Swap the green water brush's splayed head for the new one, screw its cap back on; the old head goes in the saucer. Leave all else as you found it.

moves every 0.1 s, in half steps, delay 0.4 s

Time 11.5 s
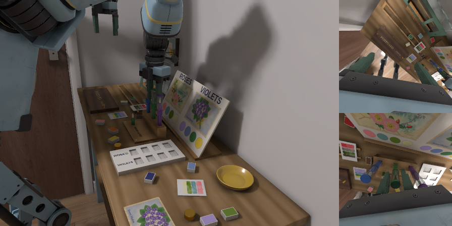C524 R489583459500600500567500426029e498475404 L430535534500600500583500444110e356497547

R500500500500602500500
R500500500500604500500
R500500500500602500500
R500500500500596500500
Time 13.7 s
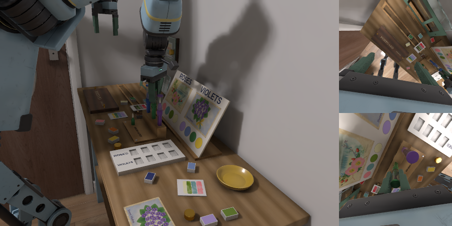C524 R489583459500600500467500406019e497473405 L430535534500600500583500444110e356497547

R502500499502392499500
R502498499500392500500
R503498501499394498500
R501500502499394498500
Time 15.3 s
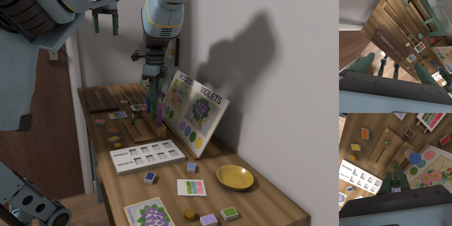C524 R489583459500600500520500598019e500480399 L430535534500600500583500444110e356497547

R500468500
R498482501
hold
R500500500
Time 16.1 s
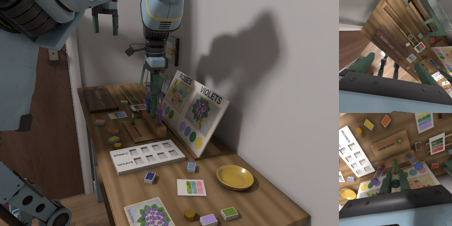C524 R489576459500600500473500596019e499478395 L430535534500600500583500444110e356497547

hold
hold
hold
hold
hold
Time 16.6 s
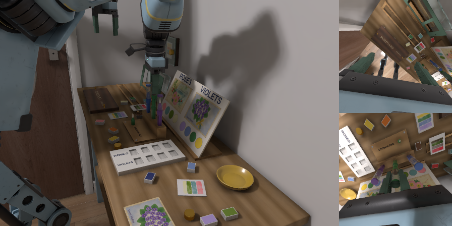C524 R489576459500600500474500596019e499478395 L430535534500600500583500444110e356497547

R500492500500546500500
R500482500500592500500
R500468500500606500500
R497456497498606501500
R489452489498608501500
R478456479500608500500e477460477
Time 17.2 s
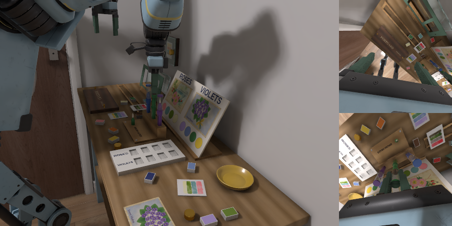C524 R489574459500600500498500600019e498477395 L430535534500600500583500444110e356497547

R466476471500604500500e476458484
R459500463500600500500e480468489
R459516463500596500500e487478495
R463526468501592502500e492486501
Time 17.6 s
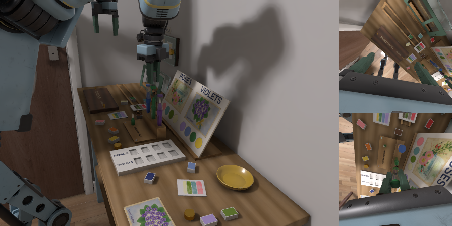C524 R488565457500600500572500570019e496472392 L430535534500600500583500444110e356497547

R470534474501592502500e496492512
R479544481498592501500e505502524
R486548486500592500500
R491552493500592500500
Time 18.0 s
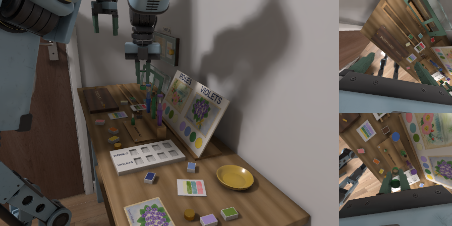C524 R479565450501600500600499502019e491464389 L430535534500600500583500444110e356497547

R497556497501592502500e532562504
R500566500501574502500e539582499
R503578501502546499500e532572519
R503578501501522497500
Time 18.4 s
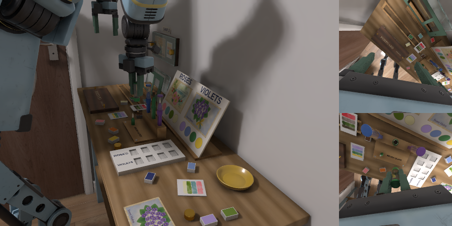C524 R475575446500600500578500437019e492464394 L430535534500600500583500444110e356497547

R501574502
R499560503
R500546500
R500532500
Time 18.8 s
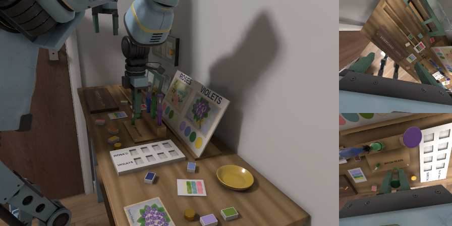C524 R474591445500600500541500409019e499478397 L431535534500600500583500444110e356497547

R500522500
R500512500
hold
hold
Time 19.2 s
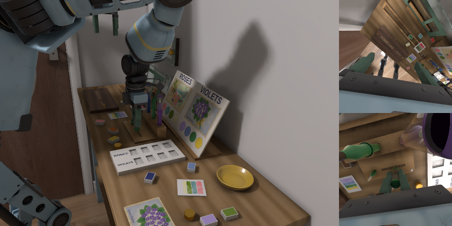C524 R474603446500600500540500408019e502488405 L430535534500600500583500444110e356497547

R500500500501500502514
hold
hold
hold
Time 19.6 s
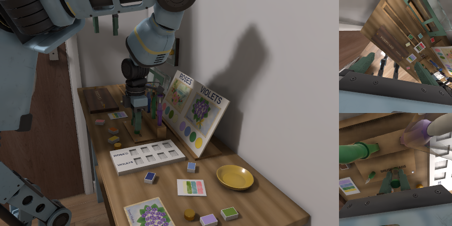C524 R474605446500600500540500408019e502490406 L430535534500600500583500444110e356497547

R500496500
R500480500
R499460498
R500432500
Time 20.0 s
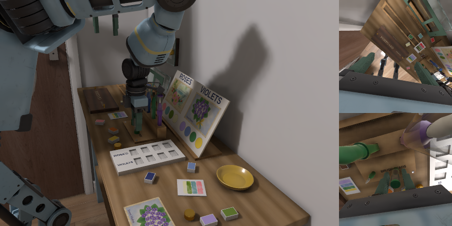C524 R474605446500600500540501408033e502490406 L430535534500600500583500444110e356497547

R500412500500506500500
R500404500500524500500
R505406502498542501500
R520412518498556501500
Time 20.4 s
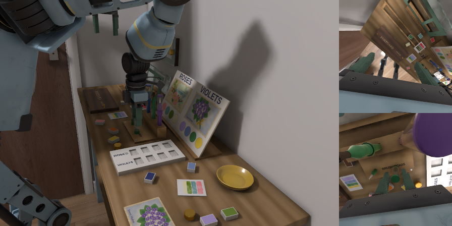C524 R474599445500600500540501408033e502487403 L430535534500600500583500444110e356497547

R538428534498562501500
R556456552498566501500
R562492556500566500500
R545536542500564500500
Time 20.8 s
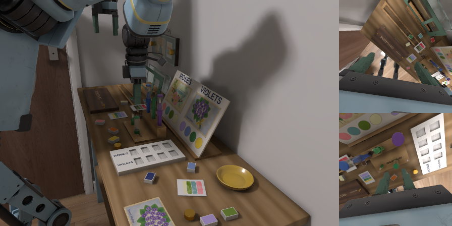C524 R475578446500600501518501402033e497476391 L430535534500600500583500444110e356497547

R527564523500566500500
R513566510500564500500
R503554501500564500500
R500536500501564497500
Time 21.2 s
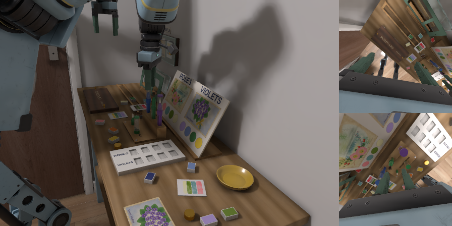C524 R487572457500600500469500405033e496471393 L430536534500600500583500444110e356497547

R500522500502556499467
R500510500500532500500
R499504498500510500500
hold
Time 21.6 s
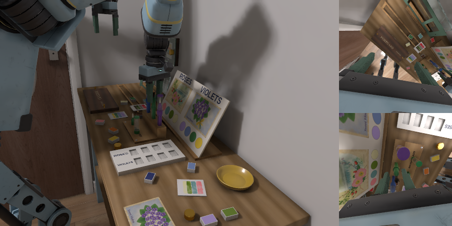C524 R489585459500600500427499431033e498475404 L430535534500600500583500444110e356497547

R500500500
hold
hold
hold
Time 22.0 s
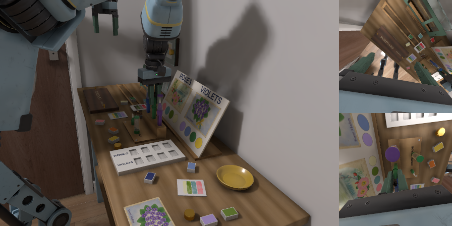C524 R489587459500600500415500448013e498476406 L430535534500600500583500444110e356497547

R500500500500456500500
R500500500500412500500
R501500502500396500500
R501500502500396500500
R500500500500396500500
R502500499502396499500
R502500499502394499500
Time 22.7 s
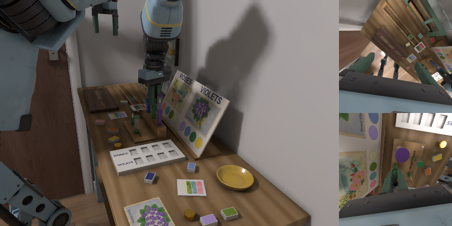C524 R489587459500600500436500423013e498476405 L430535534500600500583500444110e356497547

R500500500499396498500
R501498502499396498500
R502498499499396498500
R502500499500396500500
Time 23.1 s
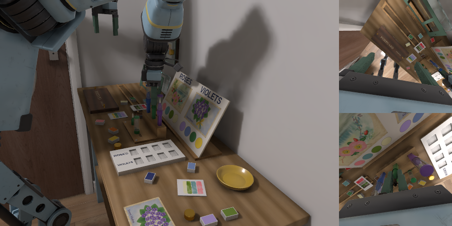C524 R489587459499600500511500401013e499478404 L430535534500600500583500444110e356497547

R500500500500396500500
R500500500502396499500
R500500500501394497500
R503500501499394498500
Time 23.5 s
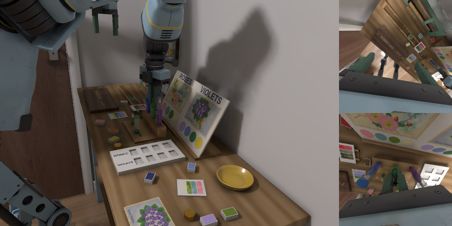C524 R489587459500600500579500439013e499479403 L430535534500600500583500444110e356497547

R503500501499396498500
R502500499500398500500
R502500499502394499500
R503500501501396497500
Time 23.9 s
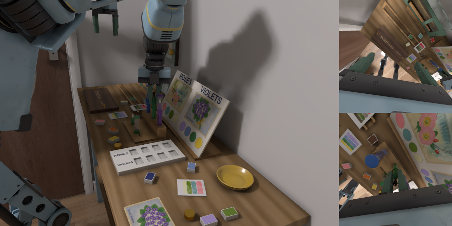C524 R489587459499600500600501503013e500480402 L430535534500600500583500444110e356497547

R503500501501394497500
R501500502499394498500
R501500502499396498500
R503500501502396499500
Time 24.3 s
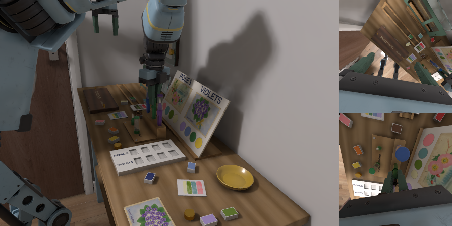C524 R489587459499600500560501580013e500481401 L430535534500600500583500444110e356497547

R502500499502394499500
R502498499502396499500
R501498502500396500500
R501500502499396498500
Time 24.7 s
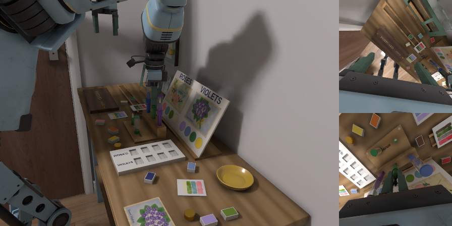C524 R489587459500600499484501599013e500481402 L430535534500600500583500444110e356497547

R501500502501402497510
R502500499502440499500
R502500499500478500500
hold
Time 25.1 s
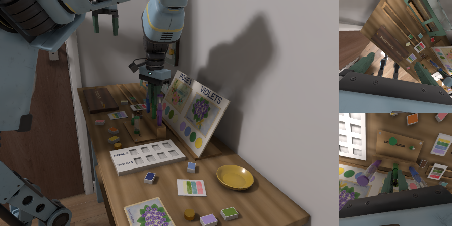C524 R489586459499600500418500557013e500481401 L430535534500600500583500444110e356497547

hold
hold
hold
hold
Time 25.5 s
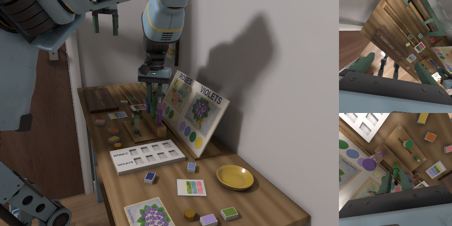C524 R489586459500600500401500514023e500482401 L430535534500600500583500444110e356497547

R500500500500546500500
R498500501500594500500
R500500500500608500500
R500500500500608500500
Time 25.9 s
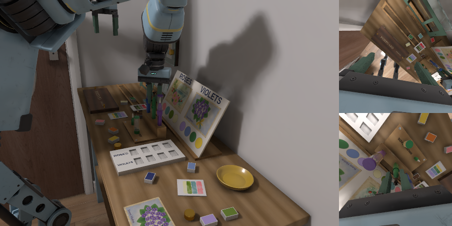C524 R489586459500600500401500513023e500482401 L430535534500600500583500444110e356497547

R500500500500608500500
R500500500500608500500
R500500500500610500500
R500500500500608500500
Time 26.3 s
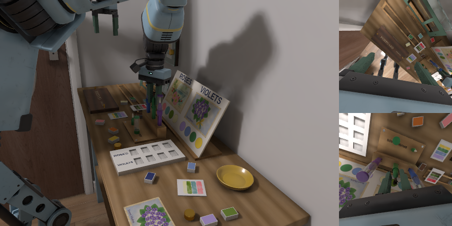C524 R489586459500600500423500564023e500481401 L430535534500600500583500444110e356497547

R500500500500610500500
R500500500500610500500
R500500500500608500500
R500500500500608500500
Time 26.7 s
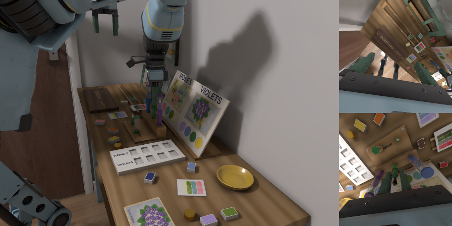C524 R489586459500600500494500600023e500480402 L430535534500600500583500444110e356497547

R500500500500608500500
R500500500500610500500
R500500500500610500500
R498500501500610500500
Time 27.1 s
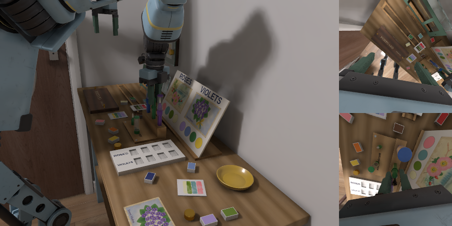C524 R489586459500600500570500571023e500480402 L430535534500600500583500444110e356497547

R498500501501608502500
R500500500501608502500
R502500499500608500500
R500500500500610500500
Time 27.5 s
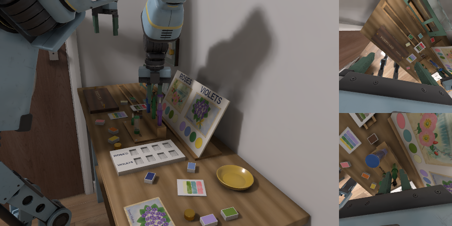C524 R489586459500600500600500496023e499479403 L430535534500600500583500444110e356497547

R498500501500608500500
R500500500500608500500
R500500500500610500500
R500500500501608502500
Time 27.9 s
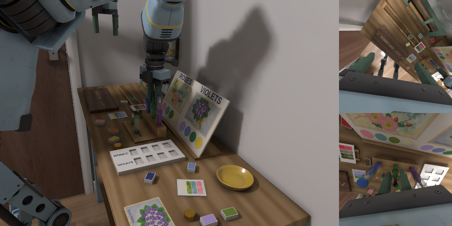C524 R489586459500600500565500424023e499478404 L430535534500600500583500444110e356497547

R500500500501608502500
R500500500500602500500
R500500500500564500500
R500500500500522500500
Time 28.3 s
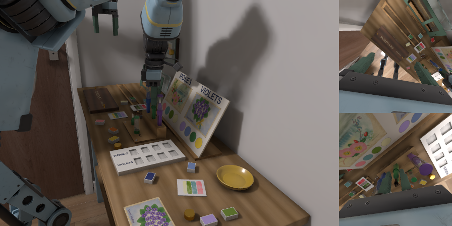C524 R489586459500600500488500401023e498476405 L430535534500600500583500444110e356497547

hold
R499500498500500500477
hold
R500500500
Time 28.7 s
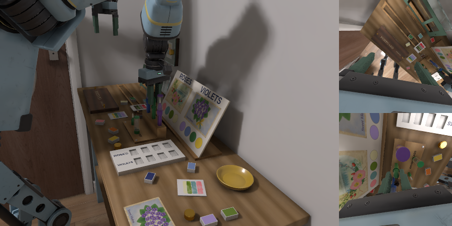C524 R489586459500600500428500431023e498475406 L430535534500600500583500444110e356497547

hold
hold
hold
R500500500500454500500
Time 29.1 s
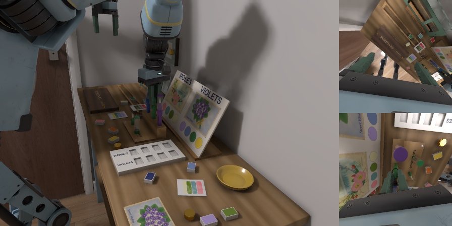C524 R489586459500600500427500432013e498475406 L430535534500600500583500444110e356497547

R500500500500408500500
R500500500500392500500
R500500500500392500500
R502500499499392498500
R502500499499390498500
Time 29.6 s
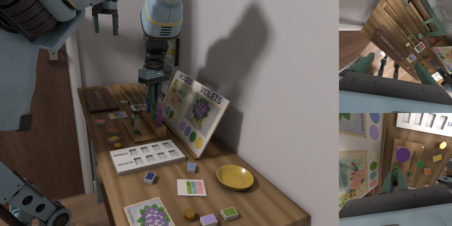C524 R489586459500600500437500422013e498476406 L430535534500600500583500444110e356497547

R501500502500392500500
R501500502500392500500
R502500499502392499500
R502500499502390499500
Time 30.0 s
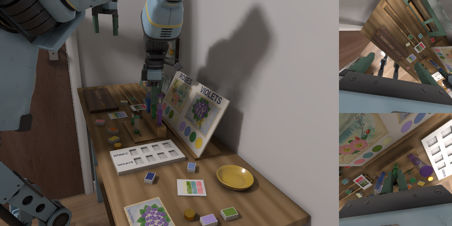C524 R489586459500600500515500401013e499477404 L430535534500600500583500444110e356497547

R502500499499390498500
R501500502499392498500
R501500502499392498500
R502500499502392499500
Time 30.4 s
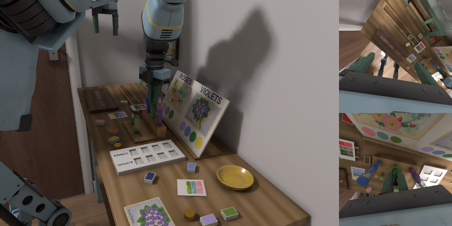C524 R489586459499600500583501444013e499479403 L430535534500600500583500444110e356497547

R502500499502390499500
R502500499501390497500
R501500502499392498500
R501500502499392498500
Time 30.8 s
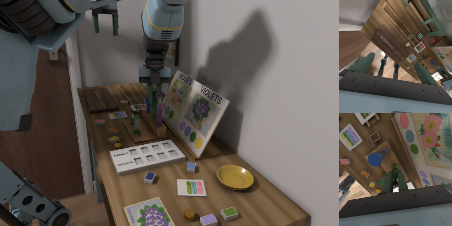C524 R489586459500600499597501523013e500480402 L430535534500600500583500444110e356497547

R503500501502392499500
R502500499502390499500
R503500501502392499500
R501500502501390497500
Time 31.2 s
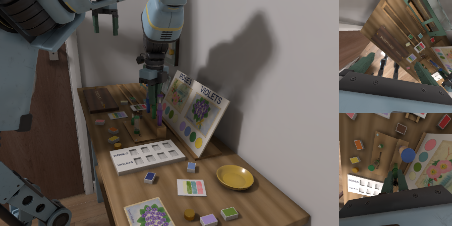C524 R489586459500600500557500582013e500480402 L430535534500600500583500444110e356497547

R501500502501392497500
R501500502500390500500
R503500501500392500500
R502500499502398499510
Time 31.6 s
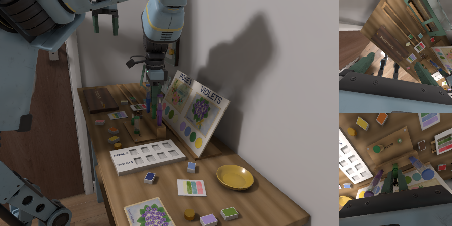C524 R489586459499600500468500595013e500481401 L430535534500600500583500444110e356497547

R500500500502438499500
R500500500
hold
R500500500500500500500
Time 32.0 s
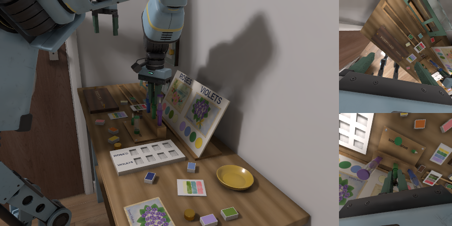C524 R489586459500600500408500540013e500481401 L430535534500600500583500444110e356497547

hold
hold
hold
R500500500500546500500
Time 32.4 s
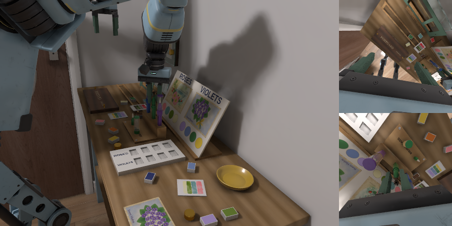C524 R489586459500600500401500514023e500482400 L430535534500600500583500444110e356497547

R500500500500592500500
R500500500500608500500
R500500500500608500500
R500500500500608500500
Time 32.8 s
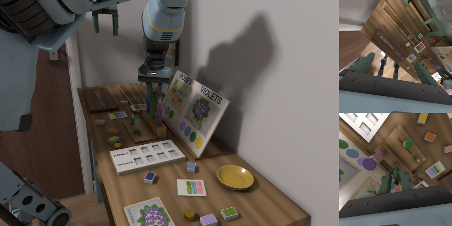C524 R489586459500600500401500514023e500482400 L430535534500600500583500444110e356497547

R500500500500608500500
R500500500500608500500
R500500500500610500500
R499500498501608502500
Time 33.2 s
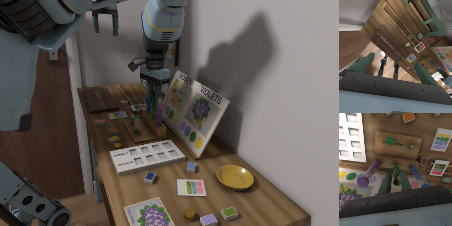C524 R489586459500600500438500578023e500481401 L430535534500600500583500444110e356497547

R499500498501608502500
R500500500498608501500
R500500500498610501500
R498500501500608500500
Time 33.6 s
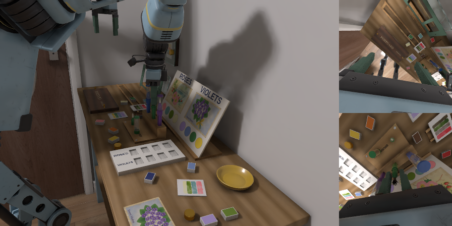C524 R489586459501600500515500599023e500480402 L430535534500600500583500444110e356497547

R498500501500608500500
R500500500500608500500
R502500499500610500500
R500500500500610500500
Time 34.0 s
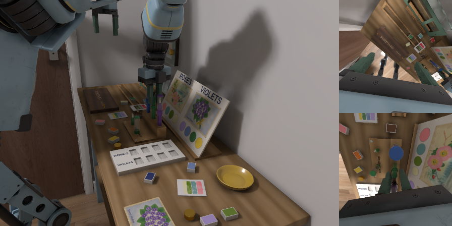C524 R489586459500600500583500555023e500480402 L430535534500600500583500444110e356497547

R500500500500608500500
R500500500501608502500
R500500500501610502500
R500500500500610500500
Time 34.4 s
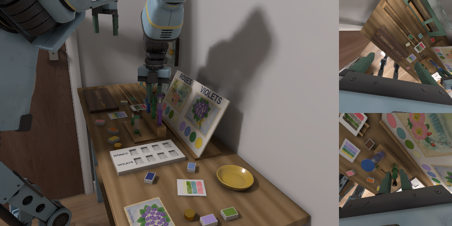C524 R489586459500600500597500476023e499478403 L430535534500600500583500444110e356497547

R501500502500608500500
R500500500500608500500
R500500500500608500500
R500500500500606500500
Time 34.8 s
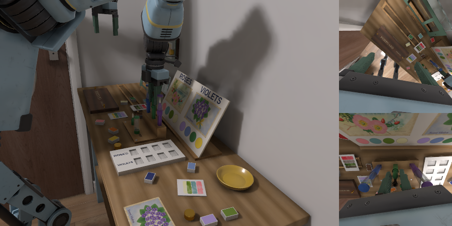C524 R489586459499600500548500412023e499478404 L430535534500600500583500444110e356497547

R500500500500600500500
R498500501500562500500
R498500501500522500500
hold
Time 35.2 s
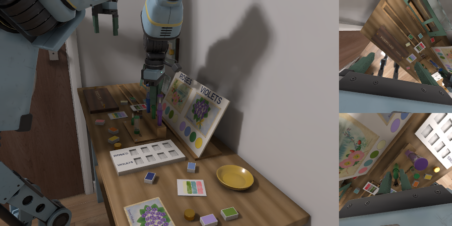C524 R489586459500600500467500405023e498476405 L430535534500600500583500444110e356497547

R502500499500498500477
hold
R500500500
hold
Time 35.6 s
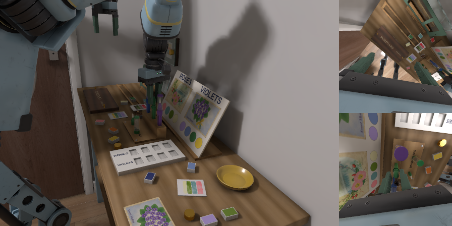C524 R489586459500600500427500432023e498475406 L430535534500600500583500444110e356497547

hold
hold
R500500500500454500500
R500500500500408500500
R500500500500394500500
